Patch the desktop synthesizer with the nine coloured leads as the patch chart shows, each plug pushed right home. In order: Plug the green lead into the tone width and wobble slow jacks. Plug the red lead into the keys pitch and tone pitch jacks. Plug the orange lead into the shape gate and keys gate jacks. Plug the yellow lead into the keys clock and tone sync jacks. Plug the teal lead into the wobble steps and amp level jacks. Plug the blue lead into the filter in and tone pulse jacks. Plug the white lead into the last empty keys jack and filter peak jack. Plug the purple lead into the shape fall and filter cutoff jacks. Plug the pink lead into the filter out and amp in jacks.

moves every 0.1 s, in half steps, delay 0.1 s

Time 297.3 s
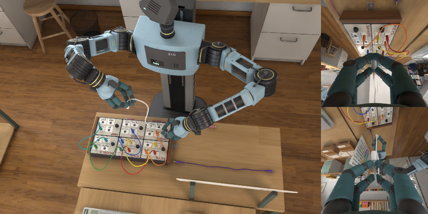C561 R454732384561577482530498595001t519491631i519508631m481506631r481494631e401736452 L481801382434575510486500401000t519503631i519492632m481489630r481508631e584758415

R488472489 L395522502
R491486495 L418510501
R496494499 L449502502
L475498501499498501500
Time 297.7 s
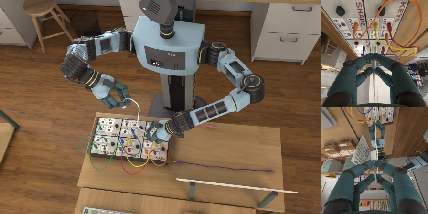C561 R452728382562577482530498595001t519491631i519508631m481506631r481494631e405734450 L468804382434575509486500401000t519503631i519492632m481489630r481508631e574756410

hold
hold
hold
hold
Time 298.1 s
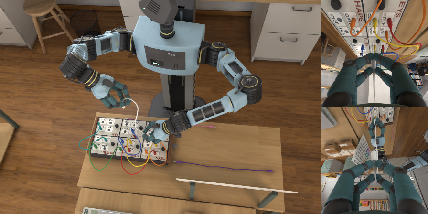C561 R452728382561577482530498595001t519491631i519508631m481506631r481494631e406734450 L466804382434574509487500401000t519503631i519492632m481489630r481508631e572756409

hold
L500498503
R502498504
hold
hold
R502500504
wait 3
